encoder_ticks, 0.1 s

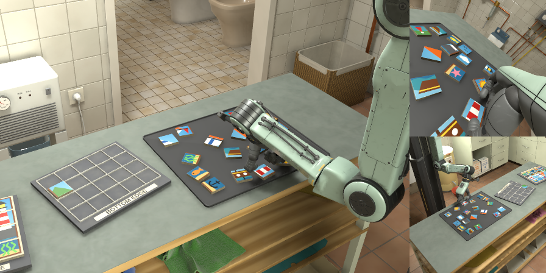R joints 12 -9 110 -37 -100 90, 386 -190 33, 6 -1 -100, -31 -95 -1, 30, tips 22 22 129, 22 90 131, 8 53 89, -14 48 79. Torso joints 742. Base. Camera -22 860 891, 41 -71 -57, -85 -52 4
2181,1950,3303,1622,905,3069,30,22,22,129,22,90,131,8,53,89,-14,48,79,742,0,0,2048

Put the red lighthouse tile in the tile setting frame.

2182,1953,3296,1615,900,3079,30,22,22,129,22,90,131,8,52,89,-14,48,79,742,0,0,2048
